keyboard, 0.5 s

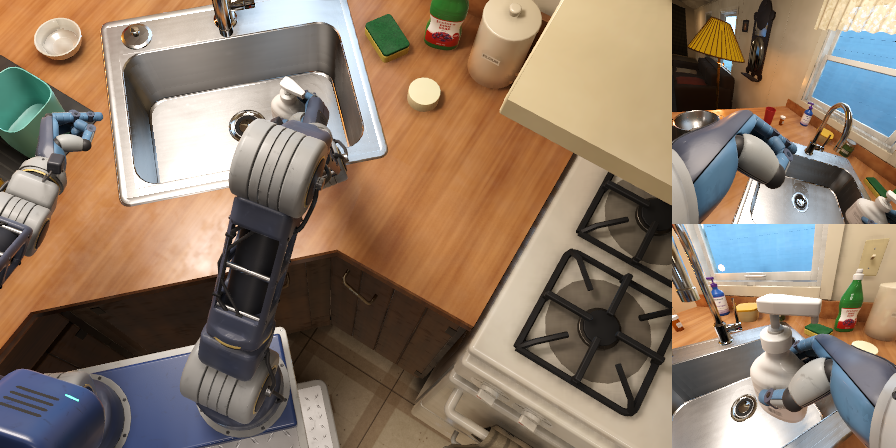R -78 1136 675, -63 63 45, 58 0 82, 42, tips 12 11 104, 17 66 105, 3 66 105, -10 66 102. L -360 925 531, 70 39 60, 64 3 -77, 0, tips 18 -37 67, 14 -40 105, 5 -37 62, -8 -34 56. Camera 2177, 1 93 36, 100 -1 0

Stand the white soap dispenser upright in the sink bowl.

R> a100 r2 w38 q20 x14 L> d1 w9 k3 q1 j9
